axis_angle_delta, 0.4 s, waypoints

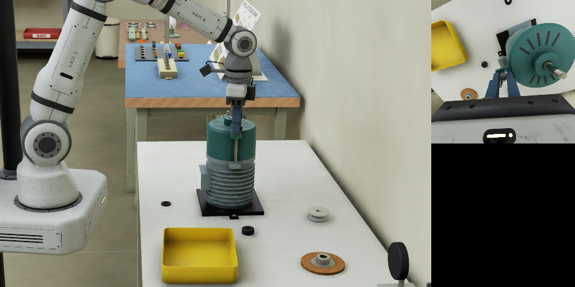R 513 169 973, 0 0 -100, 8 100 0, 14. Base. Camera 558 -1609 1531, -5 95 -32, 100 6 3

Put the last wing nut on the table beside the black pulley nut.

position: 0.0 0.0 0.0; rotation: 0.01 -0.01 1.00 12.2; gripper: 4.3
base: 0.0 0.0 0.0
